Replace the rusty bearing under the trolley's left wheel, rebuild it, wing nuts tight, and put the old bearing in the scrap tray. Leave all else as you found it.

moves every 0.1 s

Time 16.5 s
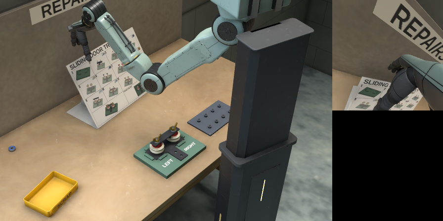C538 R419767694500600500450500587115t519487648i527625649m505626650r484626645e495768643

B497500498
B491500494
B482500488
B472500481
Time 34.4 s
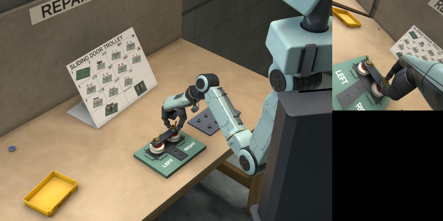C538 R512822638500600500408500539007t520536648i521574650m507552589r487548579e580792559

Rt500499500i500498500
Rt501504499i501494498m501500499r500500499
Rt501509497i501490496m501500496r500500497
Rt501513497i502487496r500500496
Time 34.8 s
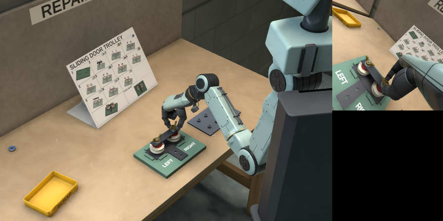C538 R512822638500600500408500539005t520537648i521572650m508552588r487548578e580792559

R500500500500498500500t501512497i502488496m500500496
R500499500500493500500m500500496r500500496
R500498500500489500500i502488496m500500496
R500498500500487500500m500500496r500500497
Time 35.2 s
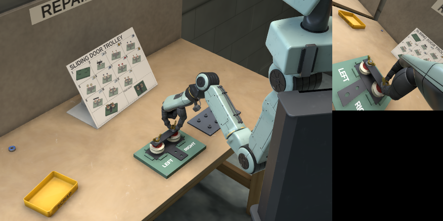C538 R512821638500600500405500530005t519538648i522571650m508552583r487548573e579792561

R501495500500487500500m500500496r500501497
R501491500500490500500
R506487504m500500497r500501497
R515484510500500500500
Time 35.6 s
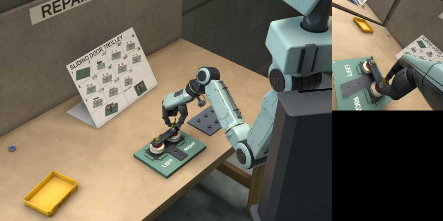C538 R513818638500600500401500517005t519538648i522571650m508552579r487549570e578790565

R525489518499504500500m500501498r500501498
R534500524499506500500
R539508526500506500500
R539512527500506500500m500501499r500502499
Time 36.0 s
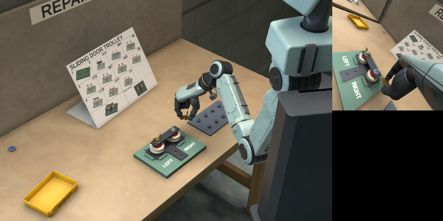C538 R527817648500600500403500524005t519538648i522571650m508553577r487550568e582790569

R539513527500506499500
R539514527500506499500
R538514527501506500500
R538514527501506500500
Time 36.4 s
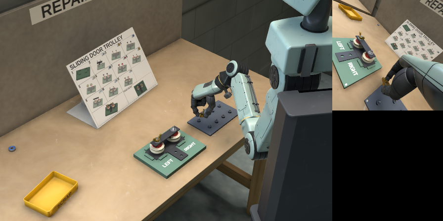C538 R544823660499600499405499532006t519538648i522571650m508554576r487552567e586789573

R538515525500506499500
R535515524501505499500
R527518518501504499500
R514520510
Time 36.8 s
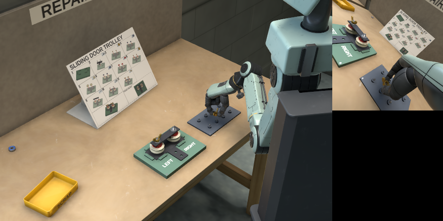C538 R558829669499600500408499539006t519538648i522571650m508554576r487552567e591787578

R505521503
R501520500
R500515500
Rt503512497
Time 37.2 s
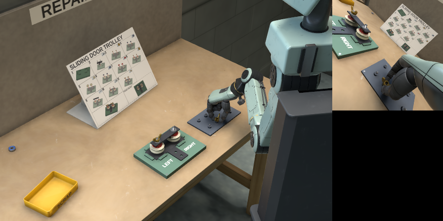C538 R560839670500600500408500540006t519538648i522571650m508554576r487552567e591787578

hold
R500499499500501500500
hold
hold
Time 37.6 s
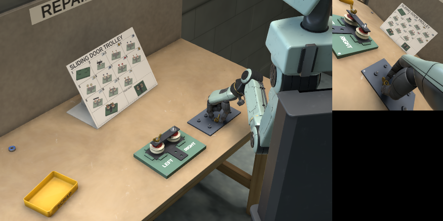C538 R560839670500600500409500541006t520538648i522571650m508554576r487552567e591787577

Rt501506498i501494498
R500499500t500501500i500499500
Rt500499500i500501500
Rt500499500
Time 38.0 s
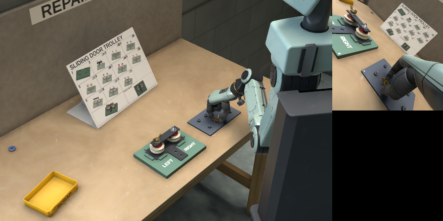C538 R560839670500600500409500541007t520537649i521573650m508554576r487552567e591787577

Rt500499500i500501500
Rt500499500
Rt500495500i499505500m500500501r500500501
R500498500t500493500i499508500m500501504r500498505
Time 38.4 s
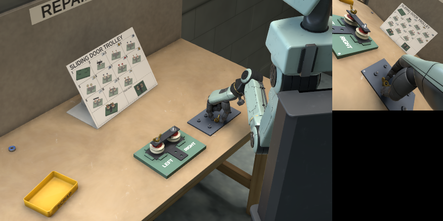C538 R560838670500600500409500541010t520535649i521574650m508554576r487552568e591787577

R500491500t500495500m500498508r500497508
R499482499t499499500m500498509r500497508
R491476493500499500500r500499506
R482474486500497500500m499501504r500500504
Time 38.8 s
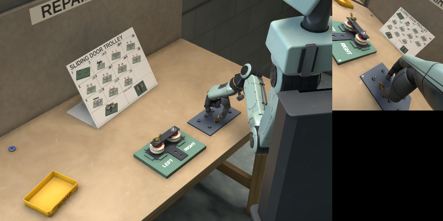C538 R558830668500600500408500540017t519530649i520582650m508552586r487549577e590787577

R472478478500496500500m499500503r500500503
R465483473499496500500
R462486470499495500500m500500502
R462486470500495500500m500500502
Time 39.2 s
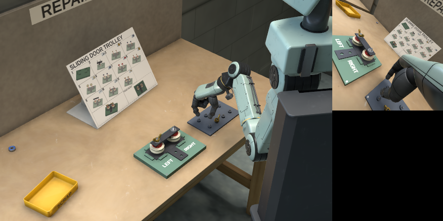C538 R544823658501600500406500534017t519531649i521582650m508552588r487548580e586789571

R462487470499495500500
R462487470499495501500
R461489470499495501500
R461490470499495501500
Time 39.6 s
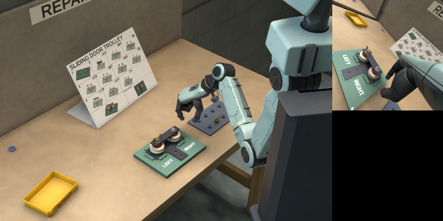C538 R525817644501600500403501526017t519531649i521582650m508552590r487548580e582791566

R461492469500495501500
R461494469500495501500
R461496469499495501500
R462497470499496500500
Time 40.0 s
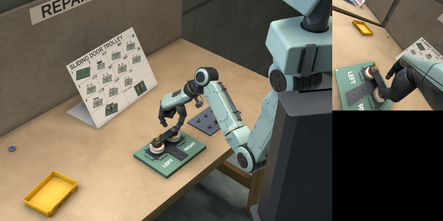C538 R510815632501600500402500520017t519531649i521582650m508552590r487548580e578791562

R464498472500496500500
R469500476500496501500
R479503483
R489505491499499501500
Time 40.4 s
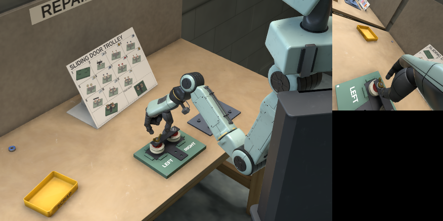C538 R497815621501600500401501515017t519531649i520582650m508552590r487548580e575791559

R496504497500499501500
hold
hold
hold
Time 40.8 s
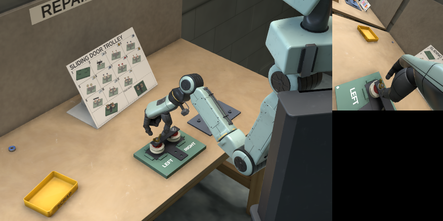C538 R496816621500600500401500514017t519531649i521582650m508552590r487548580e575791559

R500505500t500502500i500497500
R500510500t500505500i500494500
R500511500
R501510500500499500500t500502500i500496499
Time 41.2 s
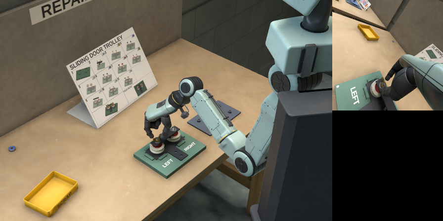C538 R496820621500600500401500514010t519535649i521577651m508552590r487548580e576792558

R501506500500493500500t501506499i501493498m500500498r500500498
R500502500500487500500t500501500i500500499m500501500r500500501
R499500501500484500500i500502500m500500501r500500501
R500500501499483500500m500500501r500500501
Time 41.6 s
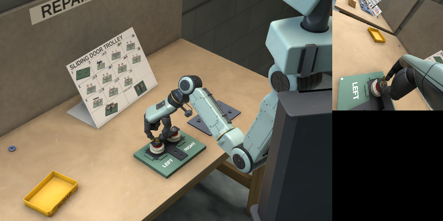C538 R496821621500600500400500494008t520537649i521575649m508553590r487548580e574791561

R500500500499483500500i500501501
R500500500500484500500
R500500500500484500500
R499499501500483500500
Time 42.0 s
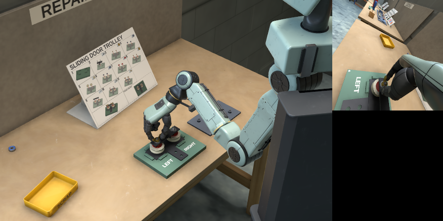C538 R496821621500600500404500472009t520536649i521577650m508552590r487548580e571789567

R499500502500483500500t499501500
R499500502499484500500
R499500501499484500500t495502499
R499500499500483500500t493502499i500498499
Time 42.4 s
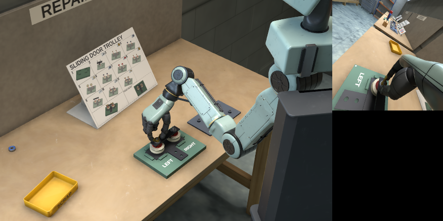C538 R495821621500600500415500447011t526535649i520578651m508552590r487548580e567785573

R500500498500482500500t490502499i500497499
R501500498500484500500t489502499i500496499
R501500499500490500500t492502499
Rt496505499i501494499m500500498r500500499
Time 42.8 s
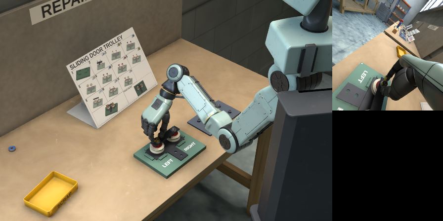C538 R496821621499600500426500432009t520536649i520577650m508552590r487548580e564783577

Rt499508498i501491498m500499496r500500496
Rt500507498i501492498
Rt500504499i501496499m500500498r500500498
R501499500500506499500t500498500i500501500m500501501r500500502
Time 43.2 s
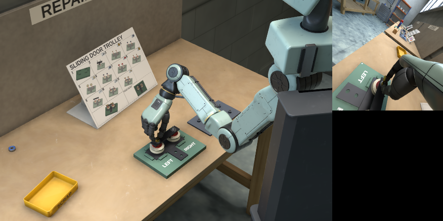C538 R496821621500600500426500433004t521540648i521574650m508552586r487548576e563783577

R504498501500513499500t500496501i500503501m500501502r500500503
R506499501500516500500i499503501m500500502
R507500499500516501500t500497501i500502500
R507500497500515500500t500497500i500501499
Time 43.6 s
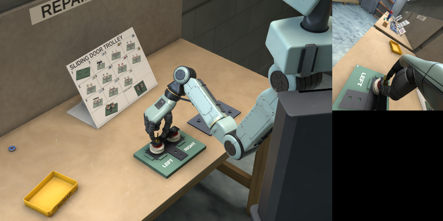C538 R497820621500600500413500450010t520536649i520579651m508552588r487548579e568786572

R507501495500513500500t500496500i500502499
R509501492500513500500t499493500i499505499m500500501
R513500490500513500500t499492500i499506499
R518500493500513500500i500505499
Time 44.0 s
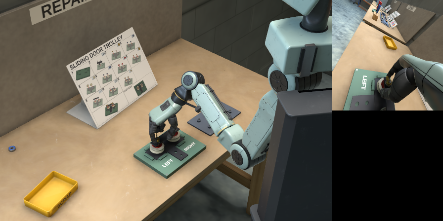C538 R502820618500600500404500471023t519528649i519589650m508552589r487548579e574790564

R522500499500513500500i500501499
R519500510500513499500i500497499r500500501
R512500519500513499500i500494499
R499500522500513500500i500493500
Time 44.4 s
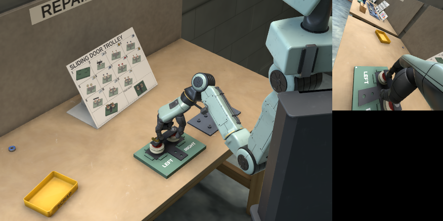C538 R508820622500600500400500491025t519526648i520588649m508552589r487548580e578792560

R487500520500513500500i500494500
R477500509501513500500
R473500495501513500500i499501501
R479500481500513500500i498503501
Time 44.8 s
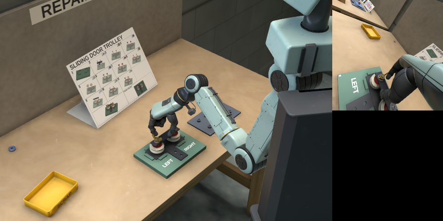C538 R499820624500600499401500511022t519526649i520582649m508552589r487549580e576791560

R488500472500513500500i499504501
R502500470501513500500i499504500
R514500474501513500500i499502500
R522500485500513500500
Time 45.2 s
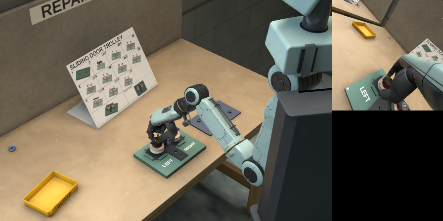C538 R501820613500600500405500531026t519526649i519591650m508552589r487549580e582794549

R525500498499512500500
R520501513499507500500i500494500
R511501524i500494499
R497500527i499495499
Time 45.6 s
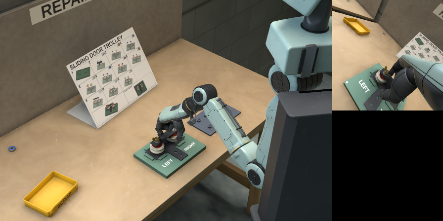C538 R508820619500600499408500539022t519526648i520583650m508552589r487549580e585794546

R484500522
R476500510
R474500496i499504501
R481500483i498505501
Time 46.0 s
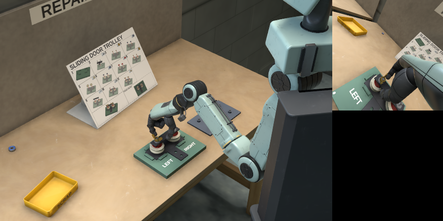C538 R498820621500600499408501539022t519526649i520583650m508552589r487549580e579793553

R492500475i498505501
R506499474i499503500
R517499480
R524500492
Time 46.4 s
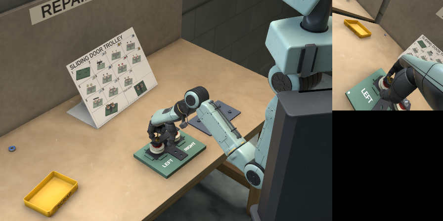C538 R502820612500600500408500539026t519526648i519591651m508552589r487549580e584794546

R525500505500500500500i500495499
R518500518i500493499
R508500526i500494499
R494500527i499496499
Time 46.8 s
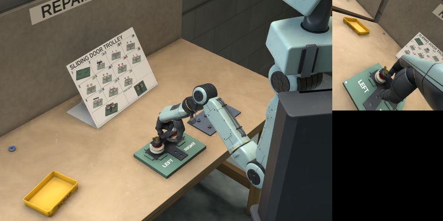C538 R508819618500600500408500539023t519526648i520584650m508552589r487549580e585794547

R482500521i499499500
R475500508i499502500
R474500494i498504501
R482500481i498505501
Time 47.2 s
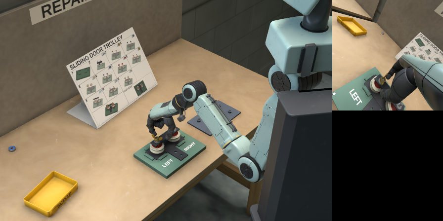C538 R498819621500600500408500539022t519526649i520583650m508552589r487549580e579793553

R494499474i498505501
R509499475i499503500
R519499482
R524500495
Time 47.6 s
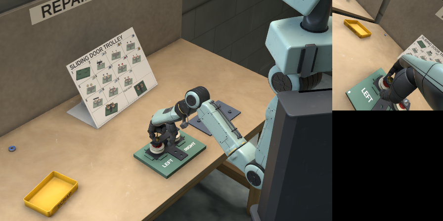C538 R502819612500600500408500539026t519526648i519592650m508552589r487549580e584794546

R524500508i500495499
R517500520i500493499
R506500527
R492500526i499496500
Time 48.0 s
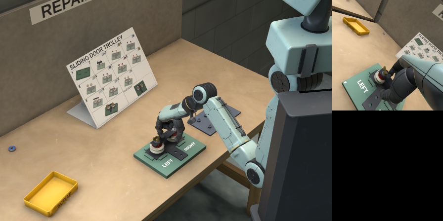C538 R508819618500600500408500539023t519526648i520584649m508552589r487549580e584794547

R481500519
R475500505i499503501
R476500491
R484500483i498505501
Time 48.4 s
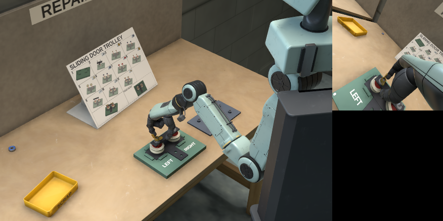C538 R498819621500600500408500539022t519526649i520583650m508552589r487549580e579793552

R494500481i498505500
R501499484i499503500
R504499489
R502501496
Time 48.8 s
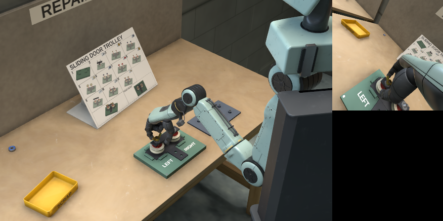C538 R498819615500600500408500540025t519526648i519589650m508552589r487549580e581794549

R499503504i500497499
R496505511
R494505513i500498500
R495505512
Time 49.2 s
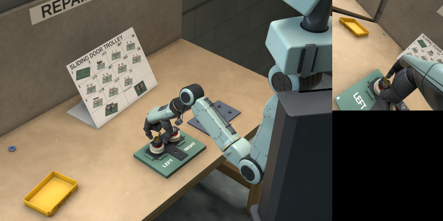C538 R496821619500600500408500539024t519526648i519587650m508552589r487549580e580793551

R497503509i500499500
R499501504
hold
R500500500
hold
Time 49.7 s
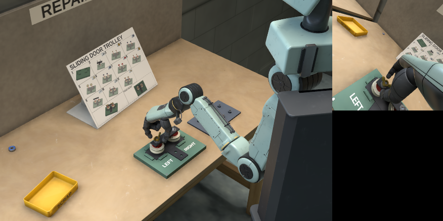C538 R496822621500600500408500539024t519526648i519586650m508552589r487549580e579793552

Rt500501500i500499500
Rt500504500i500495500
hold
Rt500504500i500495500
Rt500504500i500495500
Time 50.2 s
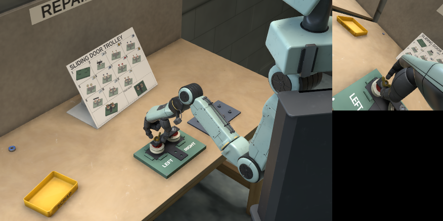C538 R496822621500600500408500539018t519530648i520582650m508552589r487549580e579793552

Ri500495500
Rt500504500i501495500
Rt500504500i501495500
Rt500504500i501495500
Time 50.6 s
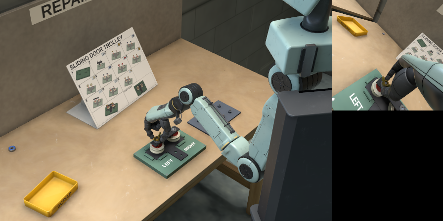C538 R496822621500600500408500539010t519534649i521576650m508552589r487549580e579793552

Rt500504500i500495500
Rt500504500i500495500
Rt500501500i499500500
Rt500504499i501495498r500500499
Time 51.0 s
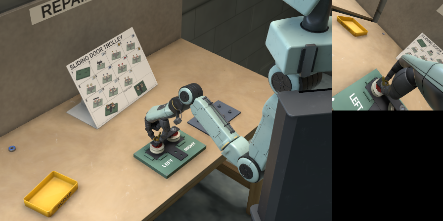C538 R496822621500600500408500539007t519537649i521573651m508552589r487549580e579793552

Rt501509498i502490497m500500497r500500496
R500500500500499500500t501512496i502486495m500500496
R500499500500496500500i502487496r500500496
R500499500500491500500t501513496i502487496m500500496r500500497
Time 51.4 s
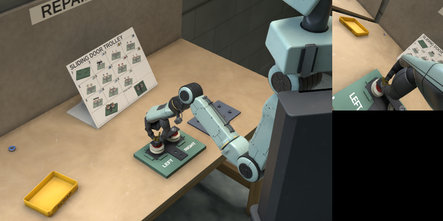C538 R496822621500600500406500535004t519538648i521572650m508553585r487549575e578793553

R500498500500488500500m500500496r500500497
R501496500500487500500m500500496r500500497
R501493500500489500500t502512497m500500496r500501497
R502489501499492500500
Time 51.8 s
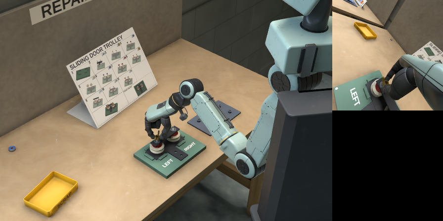C538 R496819621500600500402500518004t519539648i521572650m508553580r487549572e577792556

R510485511499497500500i502486496m500500496r500501497
R519484523500502500500
R529491533500504500500i502487496m500501497r500501497
R535498539500505500500
